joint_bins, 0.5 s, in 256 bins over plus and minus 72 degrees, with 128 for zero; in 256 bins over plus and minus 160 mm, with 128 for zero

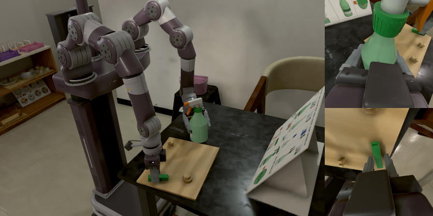R joints 9 50 43 74 0 14 -39, 430 -247 784, -1 0 -100, 51 -86 0, 32. L joints 6 56 69 59 -52 -71 -6, 456 63 815, 63 -68 -38, -74 -67 -3, 81. Torso joints 781. Base. Camera 909 -806 1488, -52 70 -49, 83 55 -10

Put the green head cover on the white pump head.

128 130 128 127 128 127 128 88 128 128 128 128 128 128 128 193 128 128 128 128
